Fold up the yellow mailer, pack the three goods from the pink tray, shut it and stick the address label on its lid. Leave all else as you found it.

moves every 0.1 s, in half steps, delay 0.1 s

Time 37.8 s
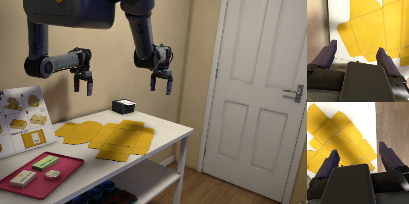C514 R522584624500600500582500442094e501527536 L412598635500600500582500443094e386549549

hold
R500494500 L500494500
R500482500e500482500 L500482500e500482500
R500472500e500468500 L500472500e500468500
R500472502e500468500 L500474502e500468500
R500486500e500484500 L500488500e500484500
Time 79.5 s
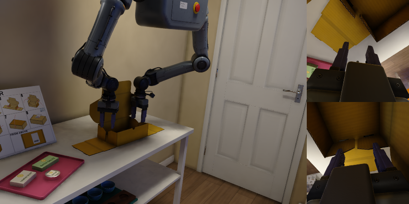C514 R494630633499600500424499565067e574539638 L456623571500600500600500501046e450535495

L416532441498438502503e493480465
L416534443498438502500e501488471
L417536440498440502500
L418536444500440502500
L423542449500444502503
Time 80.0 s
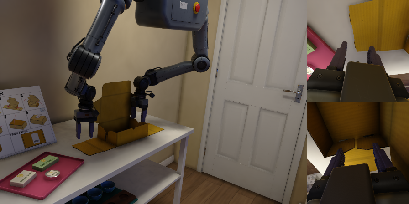C514 R494630633499600501424499565067e574539638 L432632555499600498582502557049e450531485

L448560463498462502500
L476570480500482502500
L493546493500494500500
hold
hold
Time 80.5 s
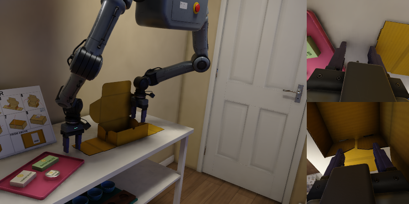C514 R494630633499600501424499565067e574539638 L422645549499600498565502576052e450533489

L501500496
L501502496
L505508495
L509516494500498500500
L507516497
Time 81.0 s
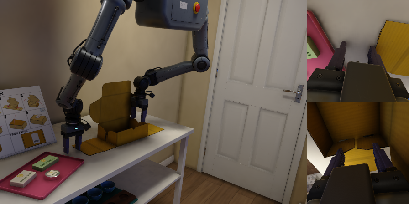C514 R494630633499600501424499565067e574539638 L423647548499600498565502576052e451533490

L506512499
L507506505
L512502510
L510494508
L507488503504500497500
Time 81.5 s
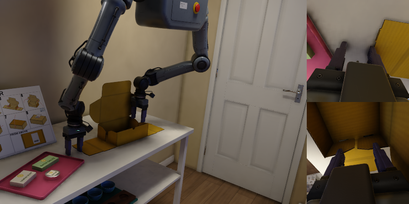C514 R494630633499600501424499566067e574539638 L424648549499600498565503576051e451534491

L509480504507500495500
L512472508512500490500
L515468513519502484500
L522468520523502481500
L528468527525500479500
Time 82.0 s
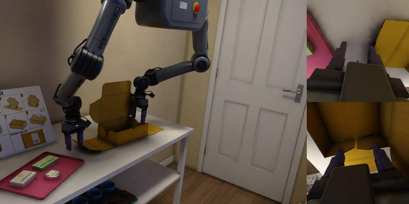C514 R494630633499600501424499566067e574539638 L425641551507599508565490576051e452532487

L533474533526500477500
L538486540523500481500
L541498543517500484500
R509516496 L538518540511500492500
L523526524502500500500
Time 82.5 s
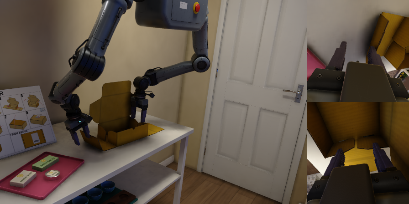C514 R494630633499600501424499566067e574539638 L434638561523594526561465571052e453534488

L522500518496500503500
L524468522496500503500
L530454529498500502500
L533452533
L538452540
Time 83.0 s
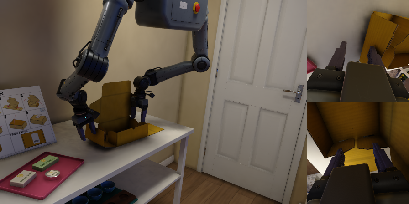C514 R494630633499600501424499566068e574539638 L438632566520595524562469572052e456534488

L546458548e509508515
L554472557
L556484561
L554498557
L546508548
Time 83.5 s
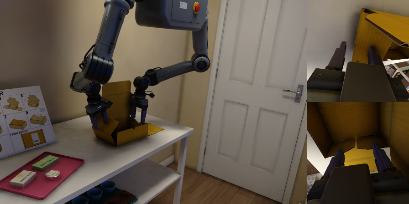C514 R494630633499600501424499565067e574539638 L451624581520595524561468572052e460537493

L528508527498502500500
hold
hold
hold
L511518506496500503500
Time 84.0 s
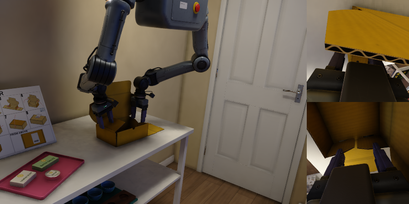C514 R494630633499600501424499565067e574539638 L456625587520595524562469572052e462539498

L517532517493500507500
L514534520489500518500
L503532514487498529500
L496530513492496534500
L492528512498496535500
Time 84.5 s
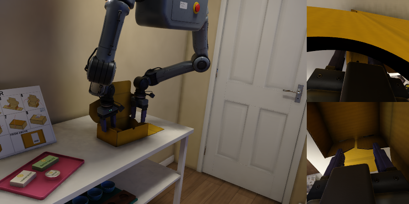C514 R494630633499600501424499565067e574539638 L458632591504599516565485575052e461540502

L490528510503496536500
L488530510509496535500
L486530511516498532500
L483528509520500529488
L484520499512498520500
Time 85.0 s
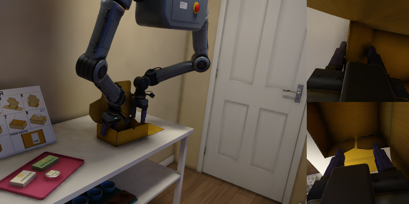C514 R494630633499600501424499565067e574539638 L455640595473593524565499576052e451539508

L485514487500496510476
L482512481495494507500
L484512481493496505500e496500509
L487508484495496505490
L490504488496498503471
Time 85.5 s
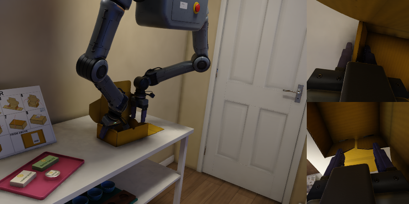C514 R494630633499600501424499565067e574539638 L451644592465591524563504577021e450539511

hold
hold
hold
hold
L497510494
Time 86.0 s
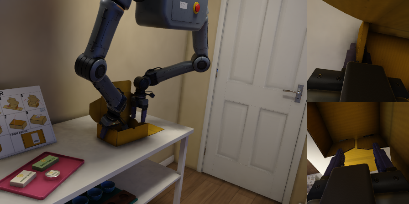C514 R494630633499600501424499565067e574539638 L451643592466591525564503577013e450539510

L497520494
L497526494
L497536494
L497542494493496507510
hold
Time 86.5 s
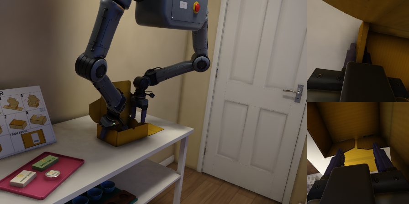C514 R494630633499600501424499565067e574538638 L451644592467591526564502576013e451539510

hold
R504500501500500500500 L504500501500500500500
hold
L502500500500498502490
hold
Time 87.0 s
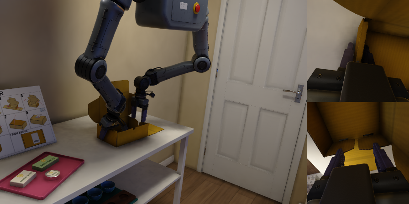C514 R494630633499600501425499566068e575539638 L451644592468591527565500576023e450540509

hold
hold
hold
hold
L502502502498500502513
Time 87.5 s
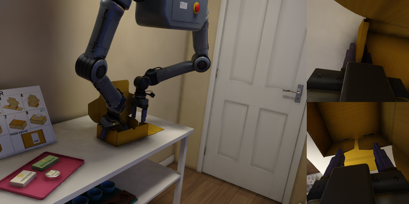C514 R494630633499600501425499566068e574539638 L451644592467591527564501576015e451539510

hold
hold
hold
L500502500
hold
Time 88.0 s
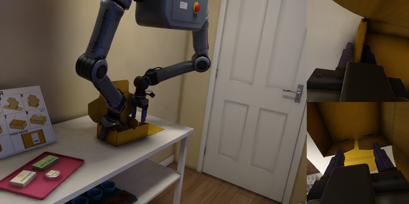C514 R494630633499600501425499566068e574539638 L451644592467591526565501576028e451539510

L497500496498498502500
L495498493493496507500
L493498493491494508500
hold
hold
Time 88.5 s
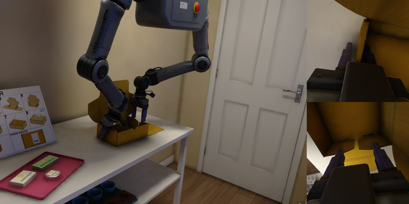C514 R494630633499600501425499566068e574539638 L451644592463590522562507578028e451540512

L498500498500500502500
L500500500500500502472
hold
L500500498
hold
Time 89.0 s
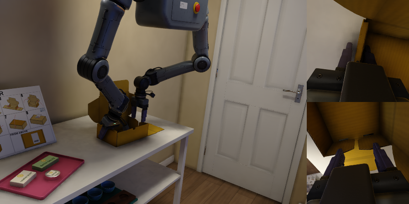C514 R494630633499600501424499566068e574539638 L451644592462590522562507578022e451540512

hold
hold
hold
hold
L497510494
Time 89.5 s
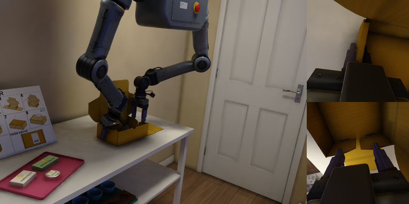C514 R494630633499600501424499565068e574539638 L451643592465590524563504578013e451540510

L497520494
L497528494
L497534494
L497540494491498508510
hold
